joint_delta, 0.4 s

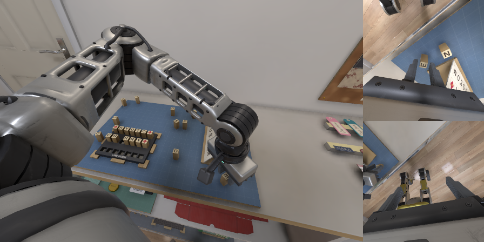R joints 125 52 -90 127 -56 99 -102, 290 -170 264, 0 0 -100, 0 -100 0, 110. L joints 101 32 -110 126 80 -70 -108, 349 74 58, 16 -7 -98, 40 91 0, 30. Torso joints 349. Base. Head 37 40. Camera 108 51 431, 61 46 -65, 60 -80 0

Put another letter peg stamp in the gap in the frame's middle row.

L485497490496480508505470 B500500500
